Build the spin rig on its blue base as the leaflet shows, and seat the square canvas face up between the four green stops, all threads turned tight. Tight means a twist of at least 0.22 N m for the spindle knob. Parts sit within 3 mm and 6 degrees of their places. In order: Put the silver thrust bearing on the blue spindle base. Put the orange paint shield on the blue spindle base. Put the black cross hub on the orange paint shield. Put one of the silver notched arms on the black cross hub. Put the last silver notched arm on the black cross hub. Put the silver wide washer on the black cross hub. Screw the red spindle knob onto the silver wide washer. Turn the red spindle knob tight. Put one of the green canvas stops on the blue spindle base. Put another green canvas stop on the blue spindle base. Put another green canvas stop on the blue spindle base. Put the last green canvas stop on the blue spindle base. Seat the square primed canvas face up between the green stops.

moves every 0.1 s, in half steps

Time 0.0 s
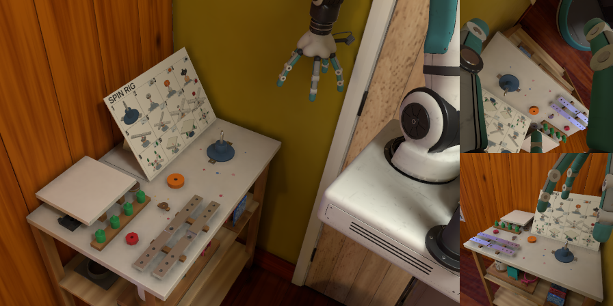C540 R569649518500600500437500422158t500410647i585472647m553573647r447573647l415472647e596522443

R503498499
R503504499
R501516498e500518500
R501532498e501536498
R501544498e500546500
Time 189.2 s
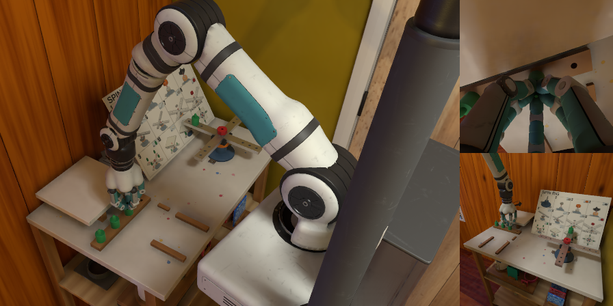C540 R444725458499600500598500478006t500489647i510497646m506509646r494509646l489497646e491577427

Rt500510494i489503493m493490493r506491494l510503494
R503496499i488504492m493489492r507490493l512503493
R503476499t500511493i487504491m492488491r508489492l513504492
R506454502
R512446513500502500500t500512493i485505491m491487490r509488491l515505491
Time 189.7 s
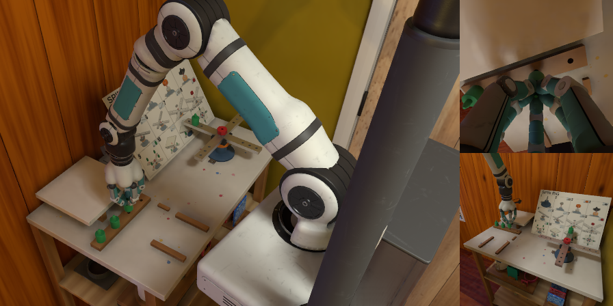C540 R444719458500600500598500478005t500490646i509497645m506508646r494509646l490497646e493573426

R522452527t500513492i484505490m490486489r510487490l516505490
R539462547500502500500t500514492i483505489m490485488r510486489l517505489
R554466565500504500500t500515491i482506487m489484487r511485488l518505488
R567468583500504500500t500515490i481506486m488483486r511484487l519506487
R575468594500504500500t500516489i480506485m488482485r512483486l520506485
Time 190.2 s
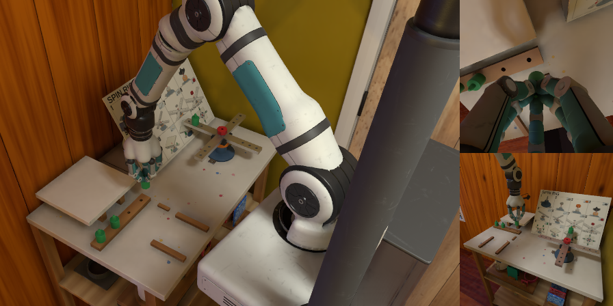C540 R456709475499600500597501475004t500490646i509497645m506508646r494509646l490497646e503567430

R580468600500506500500t500517489i479507484m487481484l521507485
R580466600t500517489i478507484m486481483r513482485l522507484
R580466598501504498500t500518488i477507482m486480482r514481483l523507483
R580466598501506498500m486479482
R580466598t500519487i475508481m485478480r515479482l524507481
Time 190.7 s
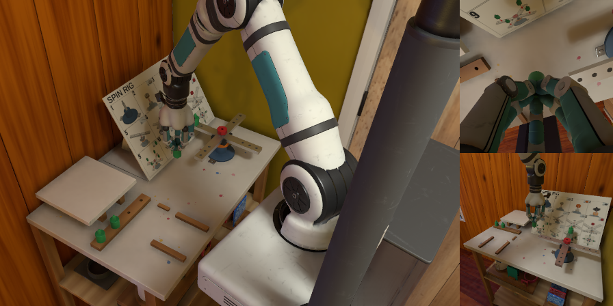C540 R477701501499600499596501470004t500490646i509497645m506508645r494508645l490497645e516566440

R580468598500504500500t500518488i477507482m486479482r514481484l523507483
R580470598501506498500
R580472598503506499500t500517489i478507484m487481484r513482486l521507485
R580476598503504499500t500518488i477507482m486480482r514481484l523507483
R582482599500504500500t500517489i478507484m487481484r513482486l521507485
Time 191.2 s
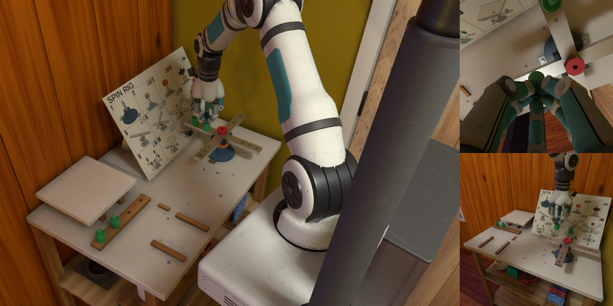C540 R498694528500600500594500467004t500490646i509497645m506508646r494508646l490497645e527570450

R581490600500506500500m487481483r513482485
R581496600502506501500
R577502595503504499500t500518488i477507482m486479482r514481484l523507483
R572508586503504499500t500520486i474508479m484477479r515479481l526508480
R559516569501504498500t500523484i471509476m482475476r517476478l528509477
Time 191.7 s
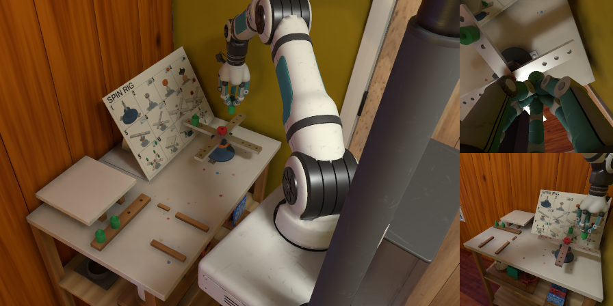C540 R518695554499600499593500462004t500490646i509497645m506508645r494508645l490497645e536584463

R545520552t500524483i470510474m481474474r518475476l529509475
R526524530502502501500t500521485i473509477m483476477r516478479l527508478
R511524512t500517489i478507484m487481484r512483486l521506485
R502516501
R501504498
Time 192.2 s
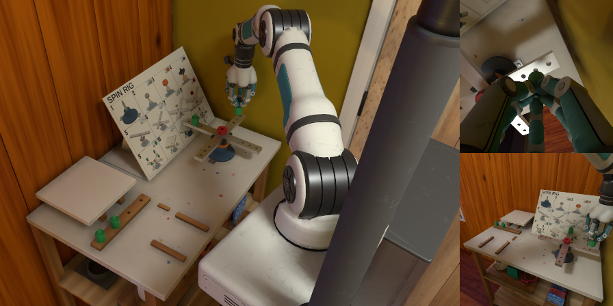C540 R523700560499600500592501461004t500490646i509497645m506508645r494508646l490497645e539594468

Ri478507483
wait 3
R499498496
R498496495
R498496495
hold
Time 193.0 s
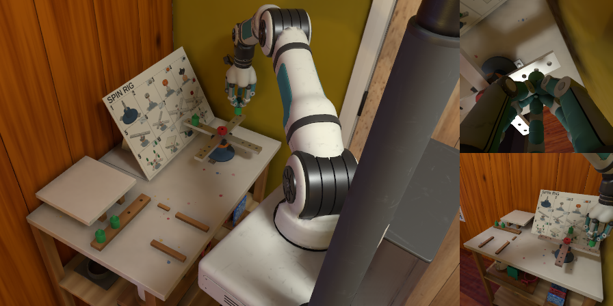C540 R523700559499600500592501461004t500490646i509497645m506508645r494508646l490497645e538594468

hold
hold
R501498496503500499500
R499502496506500500500
R499504496506500500500
R499506496
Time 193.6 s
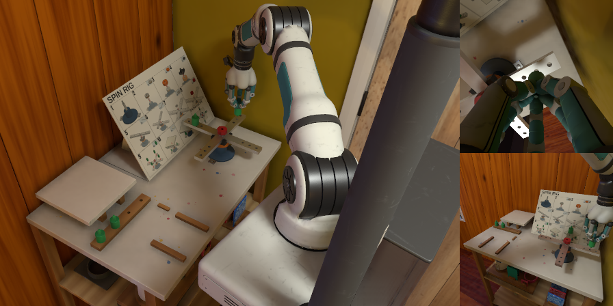C540 R522701559499600502592501461004t500490646i509497645m506508645r494508646l490497645e538592468

R501508496502500501500
R501510496
R501510498
R499508497
R499508497
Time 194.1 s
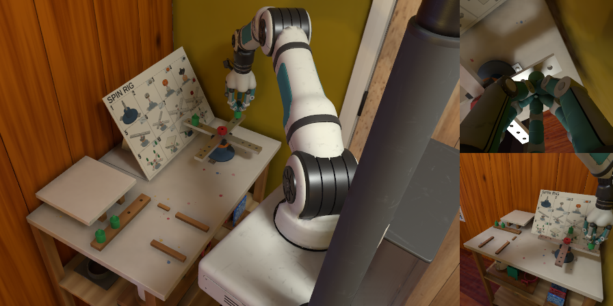C540 R523704559499600503592502461004t500490646i509497645m506508645r494508646l490497645e538593468

R501508498
R501510498
R501510496
R501506496
hold
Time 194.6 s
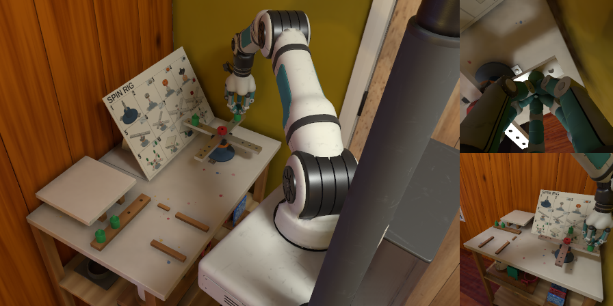C540 R523707559499600503592502461004t500490646i509497645m506508645r494508646l490497645e538595469

hold
Rt499516490i479506485m488482485r511485488l519506487
Rt500507496i490503494m494491494r505493495l509503495
Rt500499500i500501500m500500501r500499500l501500500
Ri501500500m500501500r500501500l499500500
Rm500501499
Rt500500499i500500499m500501499r500500499l500500499
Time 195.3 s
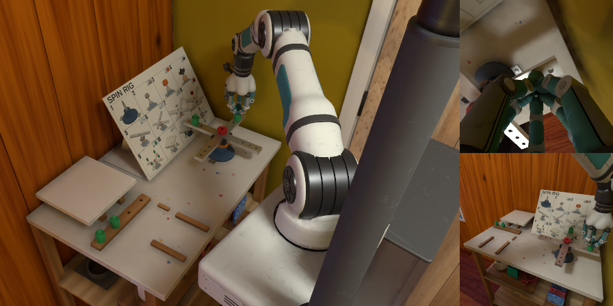C540 R523707559499600503592502461008t500488647i511497646m507510646r493510646l488497646e538595469

Rt500499499i501500499m501501499r499501499l499499499
Rt500494499i505498499m503504499r497504499l495498499
Rt500494500i506498500m503504500r496505500l494498500
Rr497503501l496499501
hold
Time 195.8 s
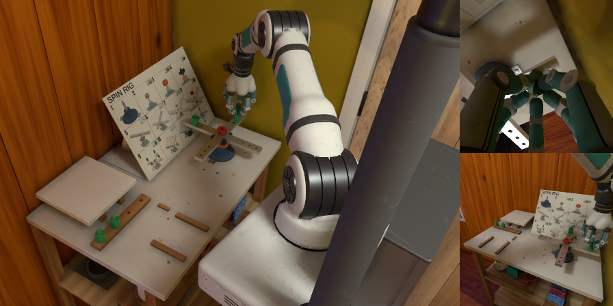C540 R523707559499600503592502461020t500482646i517495646m510514646r489514646l483495646e538595469

Ri501500501m501501501r500500501
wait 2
R499478497
R496460494
R488458481
R476470466
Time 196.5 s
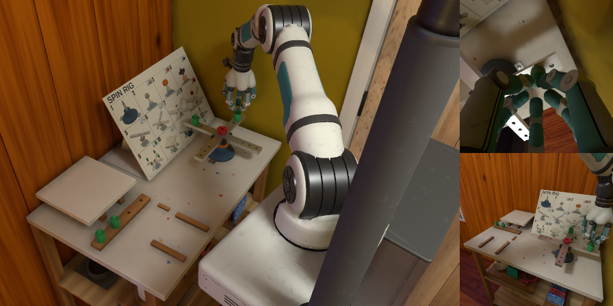C540 R522702558499600503592502461020t500482646i517495647m511515646r489514647l483495646e538590467

R462482446500498500500
R448492429
R435500414498498499500
R426504402498498499500
R422504396498496499500
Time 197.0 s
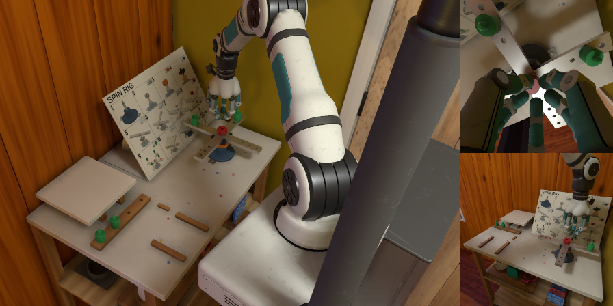C540 R507700539500600503593502463020t500482646i517495647m511515646r489514647l483495646e531577458

R422504395
R424506397
R424506397497498501500
R424506397497496501500
R424506397
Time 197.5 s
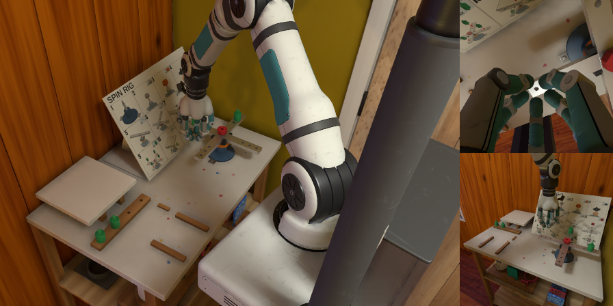C540 R486702511500600502594501465020t500482646i517495647m511515646r489514647l483495646e521568445

R424506397498496499500
R426506398
R426506398497498501500
R424506397497498501500
R423506399
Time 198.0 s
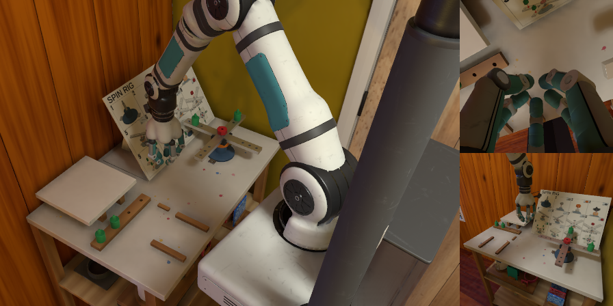C540 R466704484500600501594500467020t500482646i517495647m511515646r489514647l483495646e510564434

R425506400497496501500
R426506398
R425506400
R429508405500498500500
R437508414497496501500
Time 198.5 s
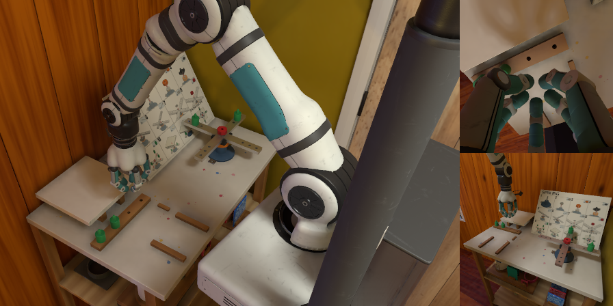C540 R445706457501600501595500469020t500482646i517495647m511515646r489514647l483495646e499564421

R450510432
R465512450
R480520472
R491526488
R501518498
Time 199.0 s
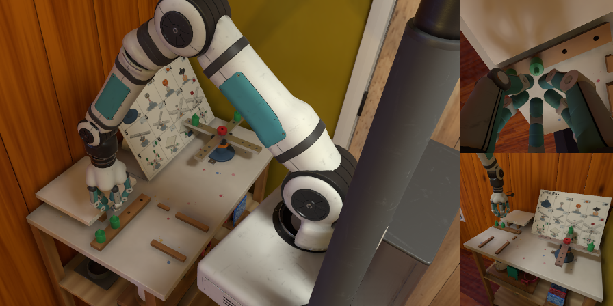C540 R436711445500600500596500471020t500482646i517495647m511515646r489514647l483495646e493568417

R504504499500500500500
hold
hold
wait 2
R503500503
R505500504
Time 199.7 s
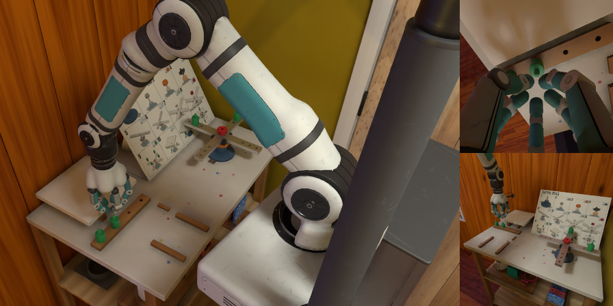C540 R436712445500600500596500471020t500482646i517495647m511515646r489514647l483495646e492569417

hold
hold
hold
R503516499
R501534498
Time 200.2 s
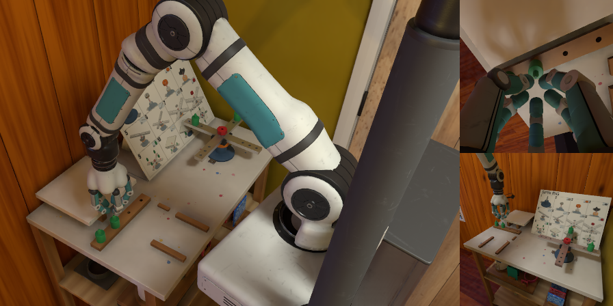C540 R437715446500600500596500471020t500482646i517495647m511515646r489514647l483495646e492569418

R501544498
R503542499
R504534499
R502526501
R502514501
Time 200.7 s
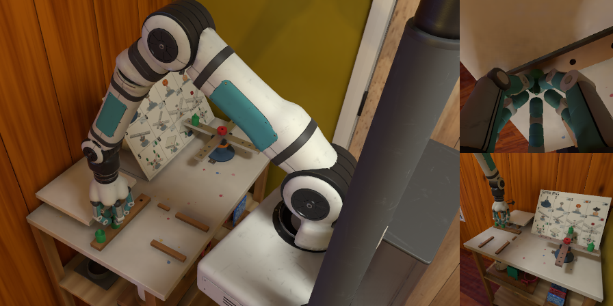C540 R437724445500600500596500471020t500482646i517495647m511515646r489514647l483495646e487576420

hold
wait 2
Rt500503500i497501500m498497500r502497500l503501500
Rt500504500i495501500m497496500r503496500l504501500
Rt500504500m497496500r503496500l504501500
Rt500504500i495501500m497496500r503496500l504501500
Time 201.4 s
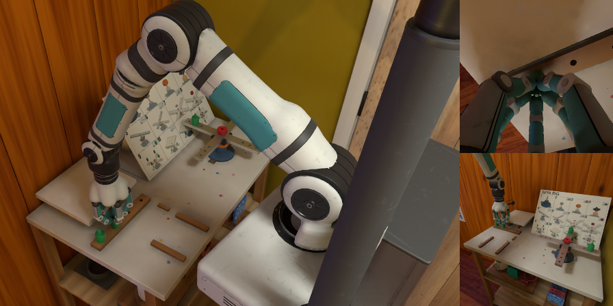C540 R436725445500600500596500471013t500485646i514495647m508512647r492511647l486496646e487577420

Rt500504500i495502500m497496500r503496500l504501500
Rt500504500i500500499m497495499r501500499l505501500
Rt500505500i500500499m499499499l505502500
Rt500501500i498501499m498498499r502498499l502501500
Rt500506496i489504495m493491494r506491495l508503494
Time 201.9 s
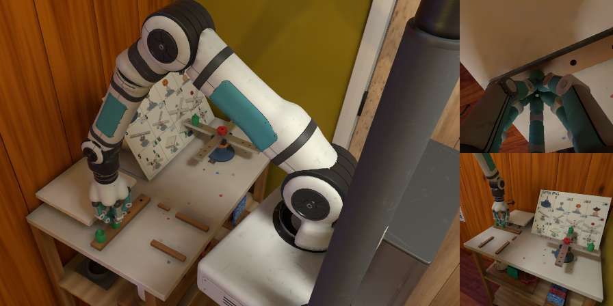C540 R436724445500600500596500471008t500489647i512496647m507510648r493510647l489497648e487576420

R504502499t500506495i488504494m492489493r507490494l509502493
Rt500508496i488504494m492488493r507490494l511503494
Rt500509496i488504494m492489493r508490494l512503494
Rt500510495i487505493m492489492r509489493l513504492
Rt500511494i486506492m491487491r510488492l514504491
Rt500511493i485506490m490486490r510487490l515505490
R502488501t500512493i483506489m489485489r511486489l516505490
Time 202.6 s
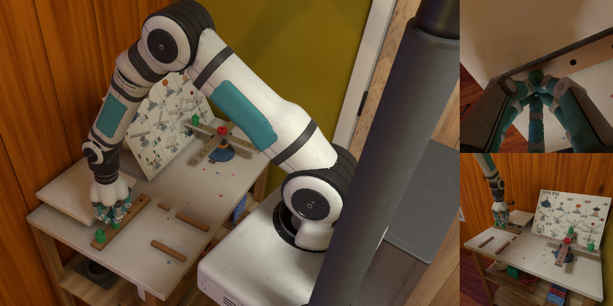C540 R437724445500600500596500471005t500489647i510496647m506508647r494508647l490497647e487576420

R502466501t500513492i482507488m489485488r512485488l517505489
R509450505i481507487m488484487r512485487l518505488
R521450514t500514491i480507486m487483486r513484486l519505487
R535458527499502502500t500515490i479508485m487482485r514483485l520506486
R552468539500506500500t500516490i478508484m486481484r514482484l521506485
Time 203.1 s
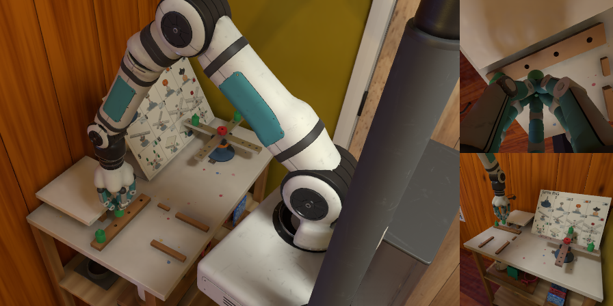C540 R441714449499600500595501469004t500490646i510496647m506508647r494508647l491497646e493569419

R570474554500508500500t500516489i477508483m486480483r515481483l522506484
R587478566500508500500t500517489i476509482m485479482r515480482l523507483
R597478574500510500500t500518488i475509481m485479481r516479481l524507482
R600480577500510500500i474509480m484478480r517479480l525507482
R600482577501510498500t500519487i473510479m483477479r517478479l526507480
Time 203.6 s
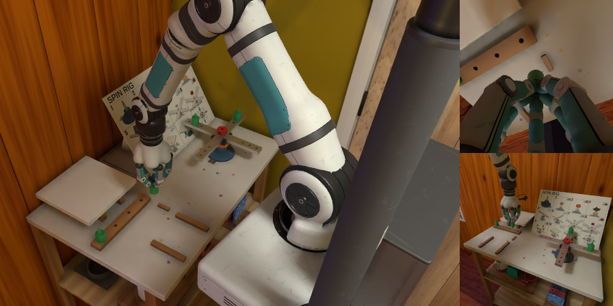C540 R465708468499600500592501461004t500490646i510496647m506508647r494507646l491497646e507562427

R600480577501510498500t500520486i472510478m483476478r518477478
R600480577501510498500t500521486i471510477m482476477r518476477l527508479
R600480577500510500500t500521485i470510476m482475476r519475476l528508478
R600482577501510498500t500522485i470511475m481474475r520475475l529509477
R600480577501510498500t500523484i469511473m481473474r520474473l530509475
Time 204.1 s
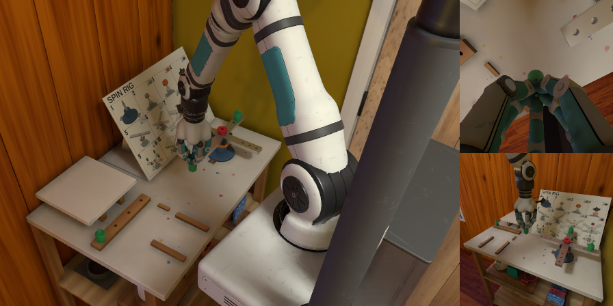C540 R488704487499600499589500454003t500490646i509496647m506508647r494507646l491497646e521559436

R598480577503510499500t500523483i468511472m480473472r521473472l531509474
R598480577503510499500
R598480577501510498500
R600480577500510500500
R595482573500510500500
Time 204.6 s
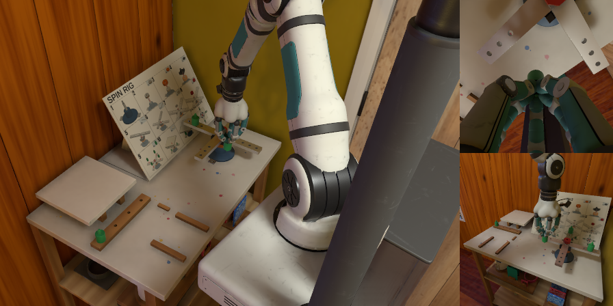C540 R514699508499600500584501446003t500490646i509497646m505508647r495507646l491497646e535560443

R589486567501510498500
R574490555501508498500
R559496544503506499500
R539504528i467512471m480472472r521473471
R520516515
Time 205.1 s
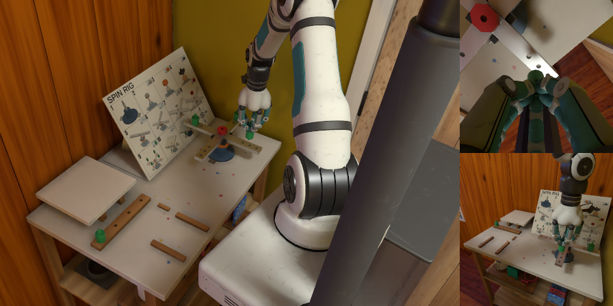C540 R532698522499600500580501440003t500490646i509497646m505508647r495507646l491497646e543564449

R508518503
hold
hold
hold
hold
R499498497
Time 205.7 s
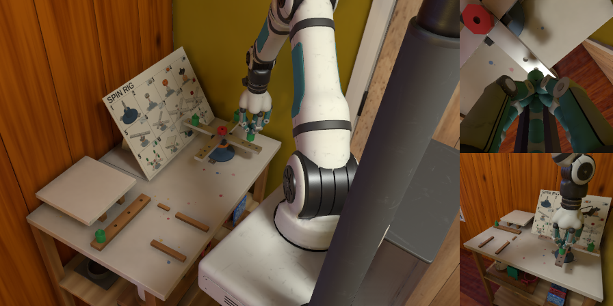C540 R533700523500600500580500440003t500490646i509497646m505508647r495507646l491497646e543565451

R497498497
R498498495
hold
hold
hold
R500500500499502497500
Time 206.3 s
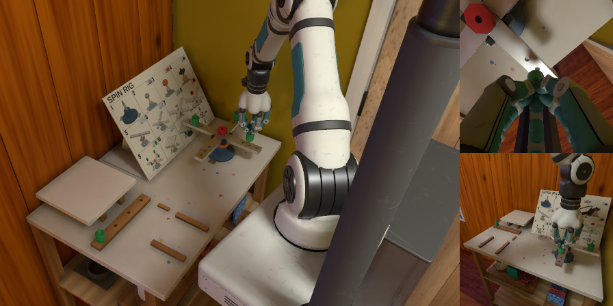C540 R532700522500600500580500440003t500490646i509497646m505508647r495507646l491497646e543565450

R499502502498502493500
R499506502499500491500t499523483m481472472r522472470l531508474
R503508499
R503508497
R501508496
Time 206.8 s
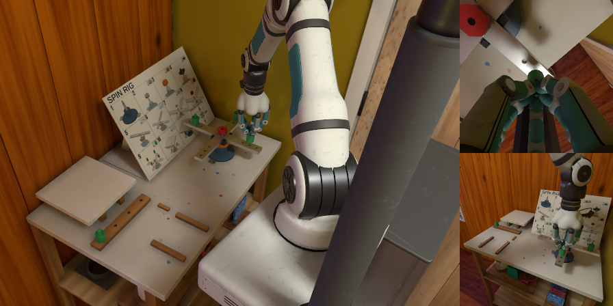C540 R533702523504600499580496440003t500490646i509497646m506507647r495507646l491496646e542567452

R501510498
R501510498
R501510498
R501510498
R501510498
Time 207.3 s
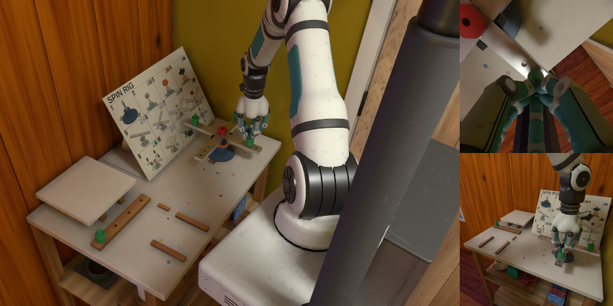C540 R533705523504600499580496440003t500490646i509497646m506507647r495507646l491496646e541569453

R501510498t499523483i467512470l530508475
R501506498
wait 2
Rt499517489i475509480m485479482r517479480l523506484
Rt500505497i492503495m495493496r505493495l507502496
Rt500499500i501500500m501500500r500501500l499500500
hold
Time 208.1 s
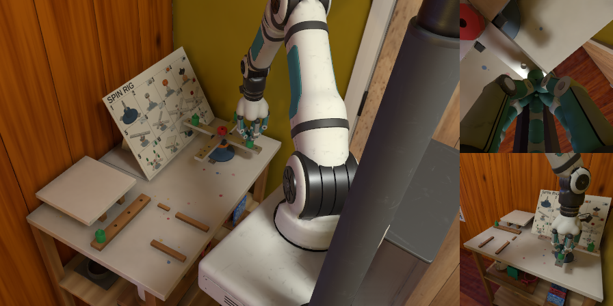C540 R533707523504600500580496440007t500488647i511496647m507509648r494509647l489496647e541570454

Rt500500499m500500499r500500499
Rt500500499i500500499m500500499r500500499l500500499
Rt500497499i502499499m501502499r498502499l497499499
Rt500494500i506498499m504506499r496506499l494498499
Ri507498499m505507499r496506500l494498500
Rt500497501i504499501m503504500r497504501l496499501
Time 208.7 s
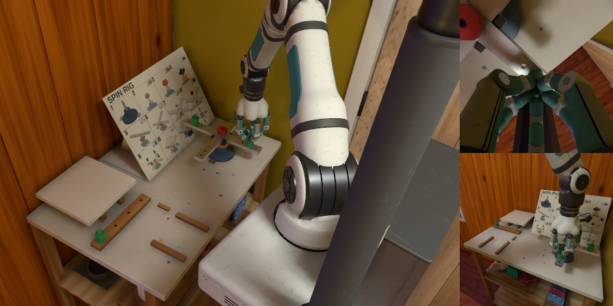C540 R533707523504600500580496440015t500484646i514495646m509512646r491512646l486495645e541570454

Rr499501501
hold
Rm499499500
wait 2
R501478498
R498460495
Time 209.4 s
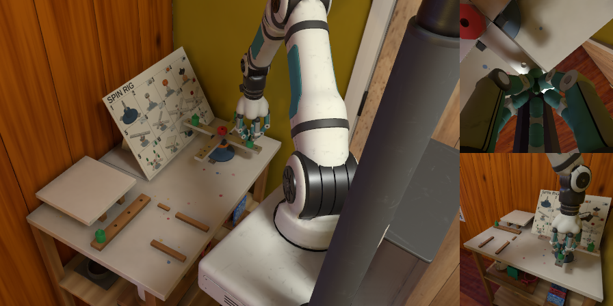C540 R532704523504600500580496440020t500482647i517494647m510514646r489515647l483494647e541569454

R486460485500498500500
R474472472497496501500
R455484459499494502500
R440492447500492500500
R424498433500490500500
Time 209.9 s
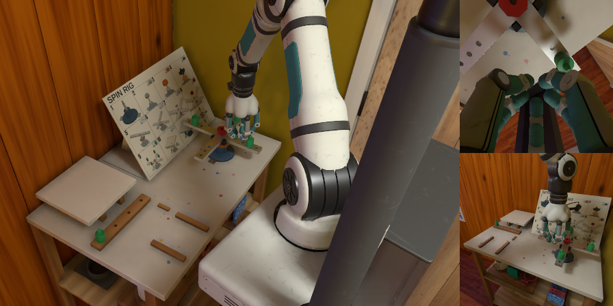C540 R521700513504600499583496444020t500482647i517494647m510514646r489515647l483494647e538563447

R413502423499488502500
R408506417499488502500
R408506417499488502500
R408506417499486502500
R408506417499486502500
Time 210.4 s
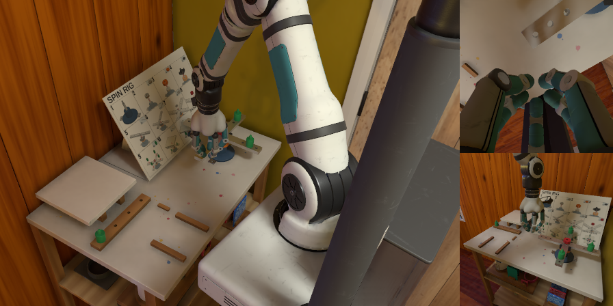C540 R497701492503600500589497455020t500482647i517494647m510514646r489515647l483494647e526558437

R408506417499488504500
R407508419499488504500
R407508419499488502500
R408506419499488502500
R408506419499488504500
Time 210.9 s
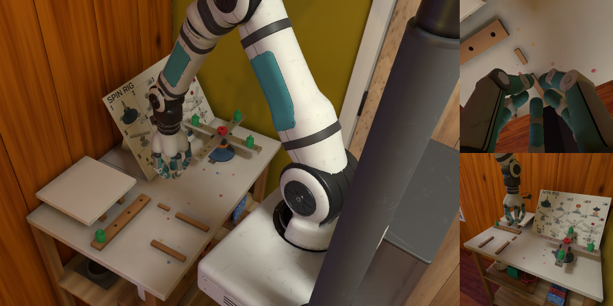C540 R472703470502600500594498465020t500482647i517494647m510514646r489515647l483494647e514558428

R409506420499488504500
R409506420499488502500
R409506420499488502500
R407506419499486504500
R409506420497488503500
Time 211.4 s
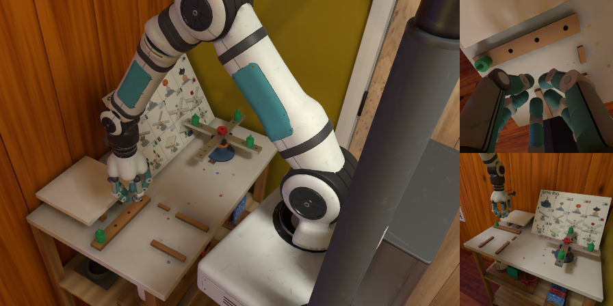C540 R447706448501600500597499476020t500482647i517494647m510514646r489515647l483494647e501561418

R416508426499488502500
R426508434499490502500
R442510448499492502500
R458514462499494502500
R478520478
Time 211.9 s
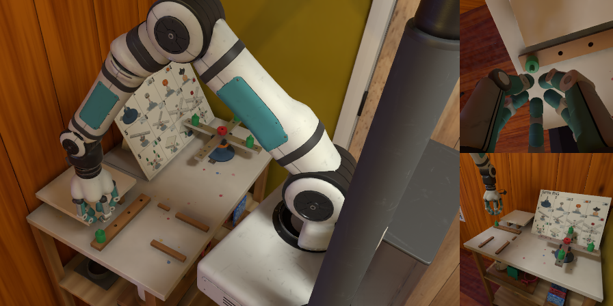C540 R430709433501600500599499483020t500482647i517494647m510514646r489515647l483494647e491567411

R493524491
R501516498
R500504500499498502500
hold
hold
hold
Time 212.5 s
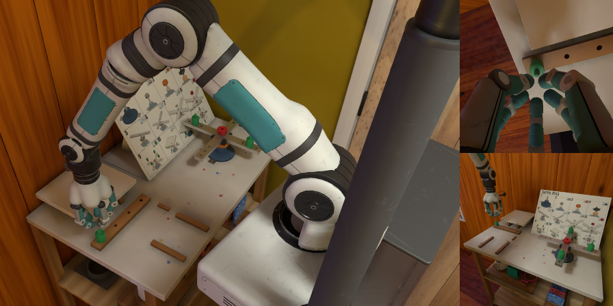C540 R429712433500600500599500484020t500482647i517494647m510514646r489515647l483494647e489569411

hold
R506498502
hold
hold
R504498501
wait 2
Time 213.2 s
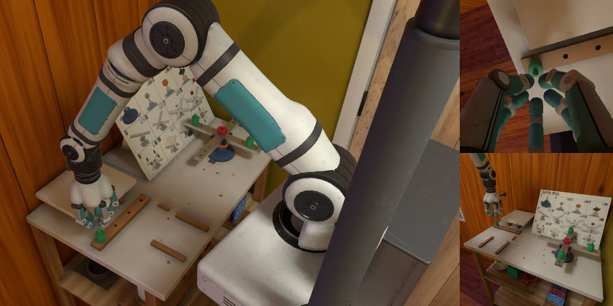C540 R430712433500600500599500484020t500482647i517494647m510514646r489515647l483494647e489569411

R502516501
R501534498
R501544498
R500540500
R504536499
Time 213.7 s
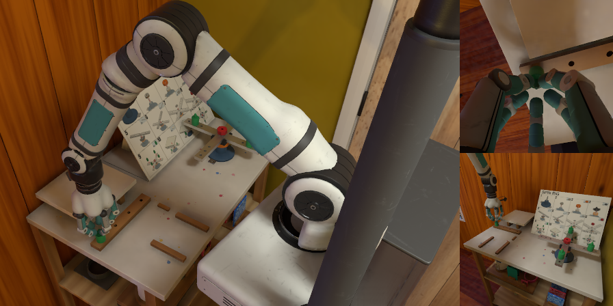C540 R430722433500600500599500484020t500482647i517494647m510514646r489515647l483494647e485575412

R504528499
R502514501
hold
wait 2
Rt500504500i496502500m498498501r502497500l503501500
Rt500505500i495502500m498497501r503496500l505502500
